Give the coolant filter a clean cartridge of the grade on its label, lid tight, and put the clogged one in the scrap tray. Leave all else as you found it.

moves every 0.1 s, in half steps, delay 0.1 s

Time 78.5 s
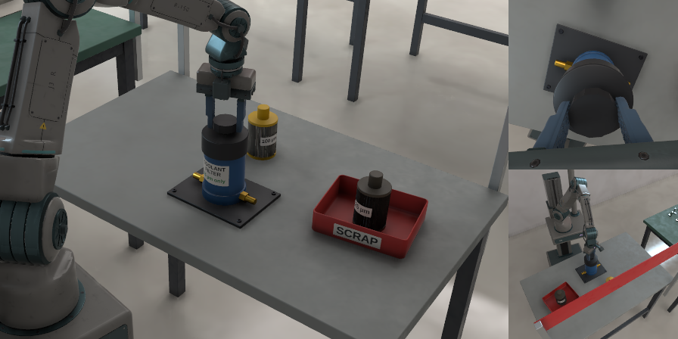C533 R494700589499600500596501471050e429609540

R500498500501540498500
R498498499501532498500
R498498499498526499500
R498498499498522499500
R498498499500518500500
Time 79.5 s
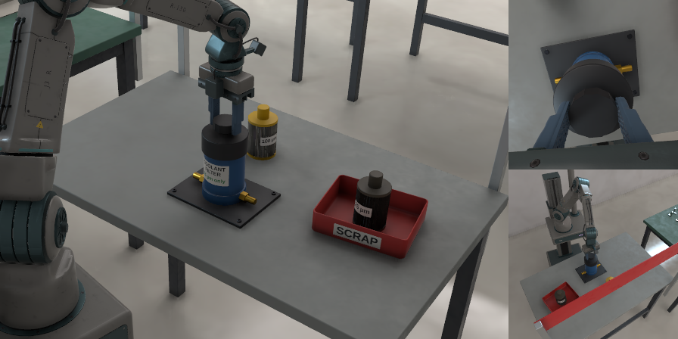C533 R494700589500600500576500435050e426610542

R500500500500500500500
hold
hold
hold
hold
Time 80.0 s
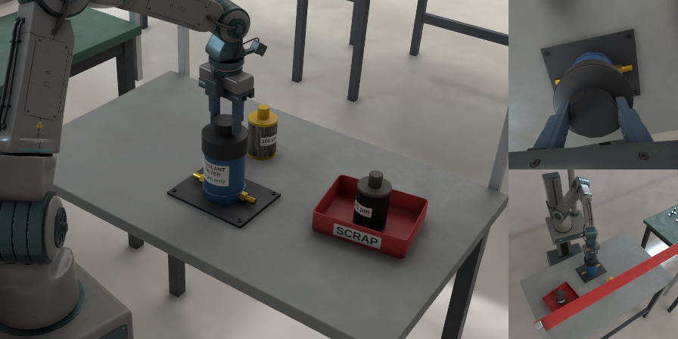C533 R494700589500600501574500433050e426610542

R498500499500498500525
hold
hold
hold
R500500500500500500535
R500494500
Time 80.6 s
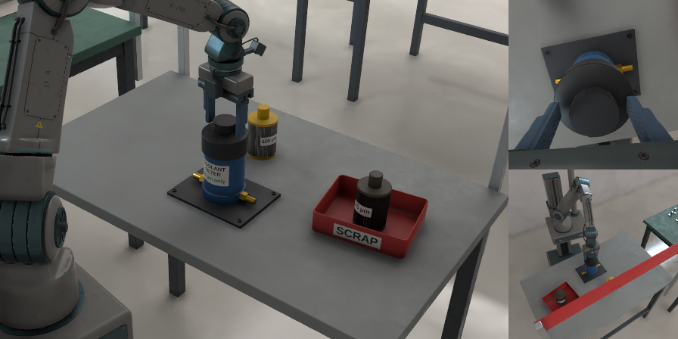C533 R494700589500600501575500434075e426610542

R500484500
R501470498
R501454498501500498500
R501444498507500494500
R501442498513500490500
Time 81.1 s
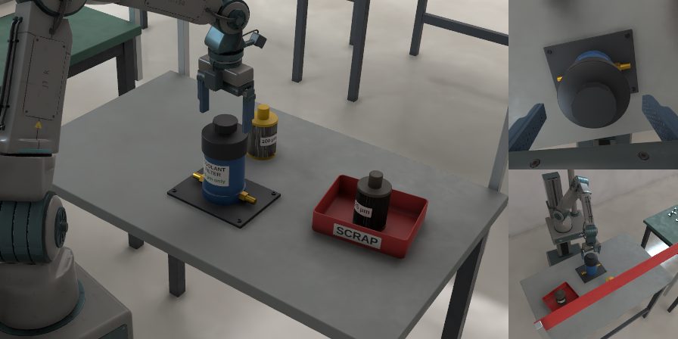C533 R494694589501600501575500434110e425609540

R499450497518500484500
R498458499525500478500
R496464498528500475500e472462417
R498464495531500474500e470468416
R499468497528500475500e476476423
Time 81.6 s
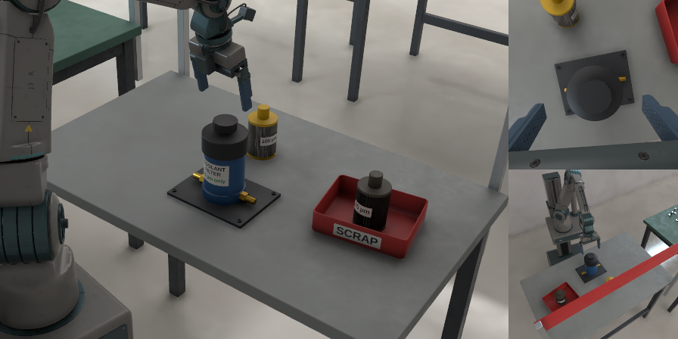C533 R494682588516597519575500434110e420600523

R499474497522498479500e484482435
R499478497518500484500e487488449
R498480499517500485500e483492458
R496480498517500485500e480494465
R496480498517500485500e475496472
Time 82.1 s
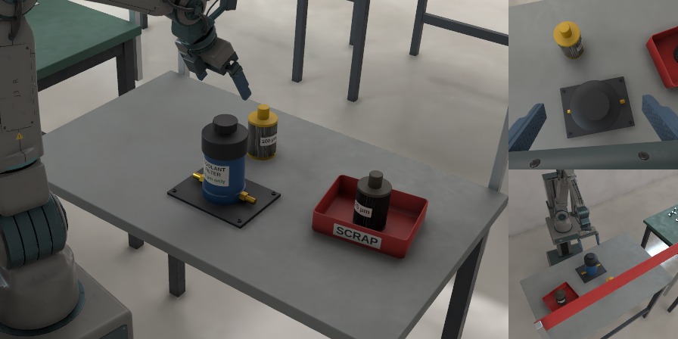C533 R494675588533587537575500434110e415596507

R498480499517500485500e467498482
R496478498518500484500e457502488
R497474497520500483500e452504486
R497474497520498483500e459504483
R499480497514500487500
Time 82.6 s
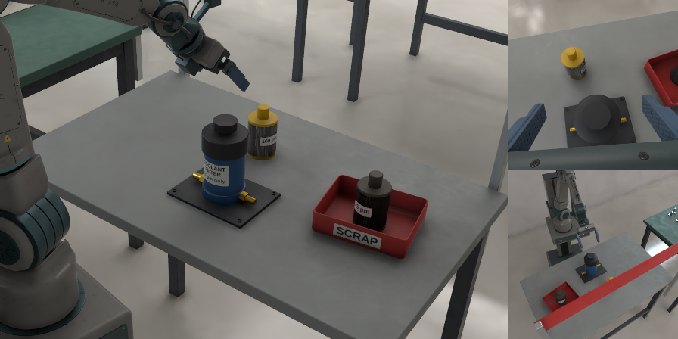C533 R493670587544574550575500434110e406595502

R499490497508500491500
hold
hold
R502500501
hold
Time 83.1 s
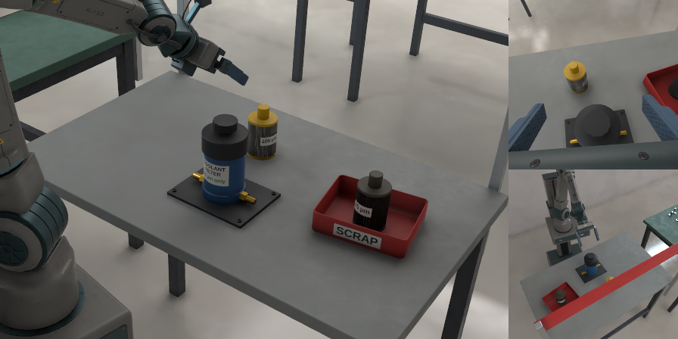C533 R493667586550567556575499434110e402596499

hold
hold
hold
hold
hold
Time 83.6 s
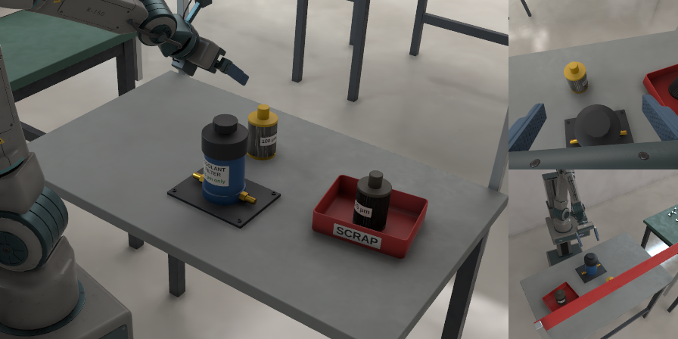C533 R493667587550567556575499434110e402596499

hold
hold
hold
hold
hold
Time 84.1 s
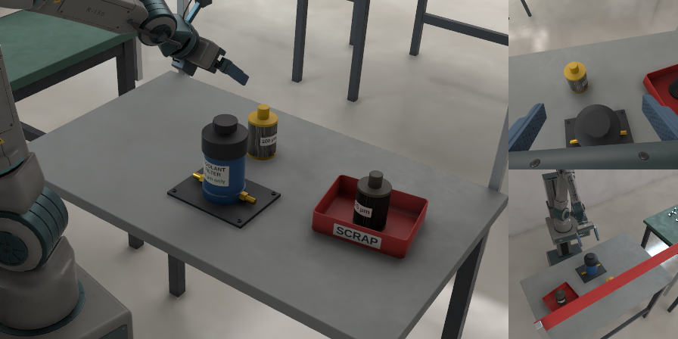C533 R493667587550567556575499434110e402596499

done
